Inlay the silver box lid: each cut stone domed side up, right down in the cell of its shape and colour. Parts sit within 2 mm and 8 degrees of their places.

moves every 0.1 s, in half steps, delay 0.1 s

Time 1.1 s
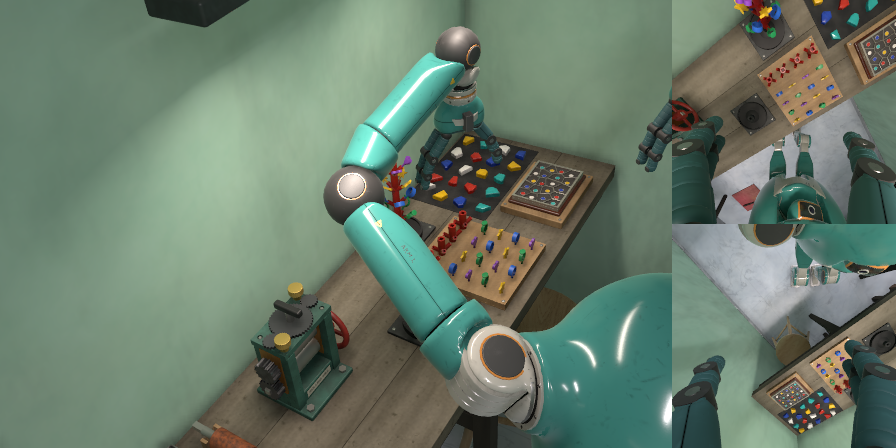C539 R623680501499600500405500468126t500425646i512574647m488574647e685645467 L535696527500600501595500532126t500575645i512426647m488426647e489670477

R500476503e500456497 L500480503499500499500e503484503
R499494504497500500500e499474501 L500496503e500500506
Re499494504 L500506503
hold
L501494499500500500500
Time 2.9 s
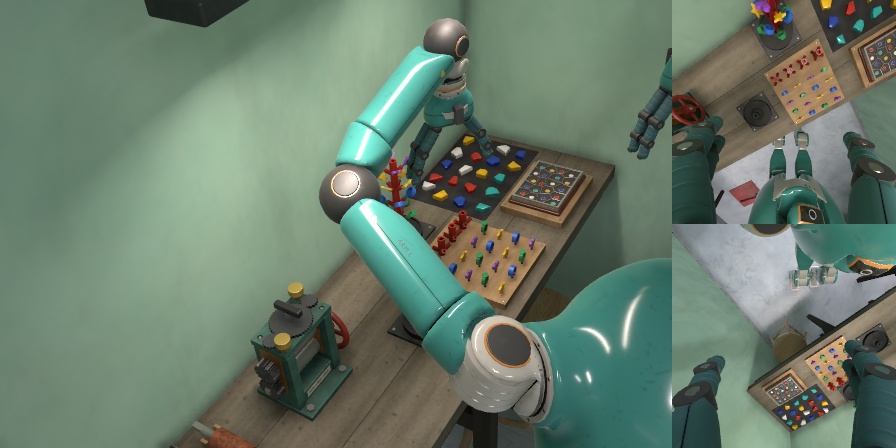C539 R619676505499600499407499463126t500425646i512574647m488574647e683636471 L530693525501600500593499537126t500575645i512426647m488426647e487668474

B508493554
R501500501 B509492561
B510492567
B512492573
B512491577
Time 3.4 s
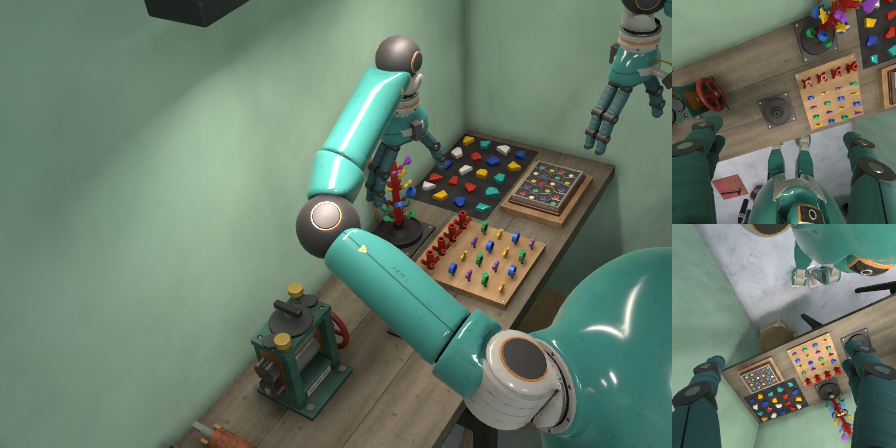C539 R600676514500600499417499444126t500425646i512574647m488574647e672636494 L509693514500600500582499557126t500575645i512426647m488426647e479668457

B512490579
B512490580
B513491579
B512491577
B512491575
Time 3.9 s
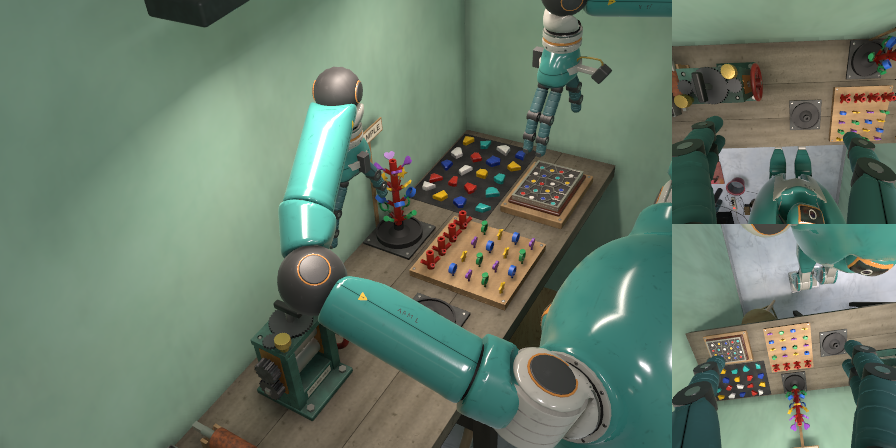C539 R573676520500600499438499422126t500425646i512574647m488574647e647636522 L485693493500600501562499579126t500575645i512426647m488426647e474668430

B511492569
B510493563
B508493556
B507494548
B506495540
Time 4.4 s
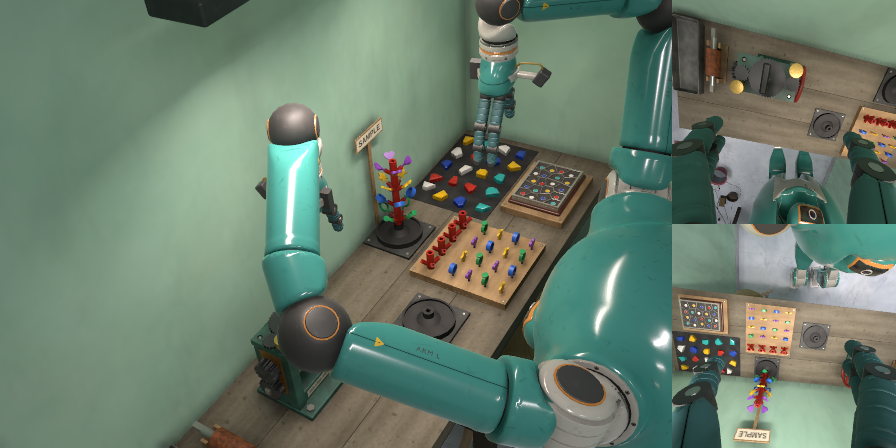C539 R550676519500600499458499409126t500425646i512574647m488574647e620636539 L471693471500600501541499591126t500575645i512426647m488426647e476668406

B504496530
B503498519
B501499508
hold
hold
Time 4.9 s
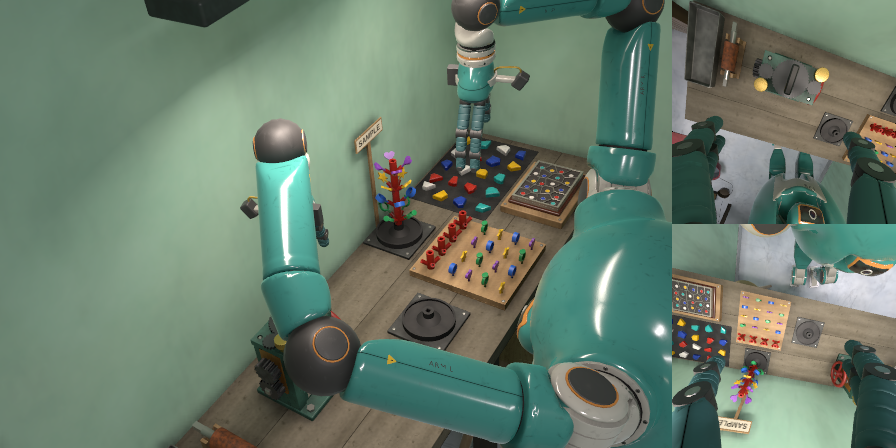C539 R542676517500600499466499406126t500425646i512574647m488574647e609636544 L468693463500600501534499594126t500575645i512426647m488426647e479668397

hold
hold
hold
hold
hold
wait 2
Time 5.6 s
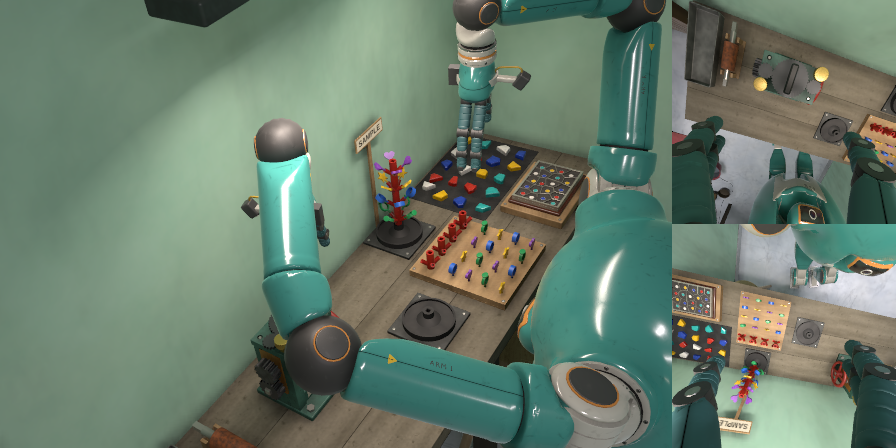C539 R543676517500600499466499406126t500425646i512574647m488574647e609637544 L468693464500600501534499594126t500575645i512426647m488426647e479668397

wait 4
R504514510t500502500i500498500m500498500e500514523
R511532523t500511500i500489500m500489500e501532547
R519556540500502500500t500512500i500488500m500488500e510550565
R528572554500504500500t500510499i500489499m500489499
R532578561500504500500t500507499i500490499m500490499
